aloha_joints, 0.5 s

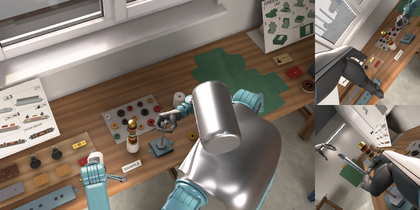R joints 2 45 -23 109 134 -45 -11, 344 -104 149, -37 93 0, 93 37 0, 0, tips 17 35 106, 19 54 108, 7 45 63. L joints 9 107 20 129 117 -57 -2, 383 271 354, 0 0 -100, -71 70 0, 96, tips 15 12 123, 21 -106 124, 4 -106 125. Torso joints 280. Base. Camera -52 675 1558, 29 -51 -81, -84 -54 4
[0.152, 1.868, 0.357, 2.256, 2.040, -1.003, -0.026, 1.00, 0.015, 0.012, 0.123, 0.021, -0.106, 0.124, 0.004, -0.106, 0.125, 0.031, 0.783, -0.406, 1.906, 2.346, -0.785, -0.187, 0.00, 0.017, 0.035, 0.106, 0.019, 0.054, 0.108, 0.007, 0.045, 0.063, 0.280, 0.000, 0.000, 0.000]

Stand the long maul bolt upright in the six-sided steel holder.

[0.152, 1.867, 0.357, 2.257, 2.039, -1.003, -0.026, 1.00, 0.015, 0.012, 0.123, 0.021, -0.106, 0.124, 0.004, -0.106, 0.125, 0.042, 0.767, -0.413, 1.867, 2.347, -0.818, -0.204, 0.00, 0.018, 0.040, 0.103, 0.020, 0.048, 0.105, 0.007, 0.044, 0.063, 0.280, 0.000, 0.000, 0.000]
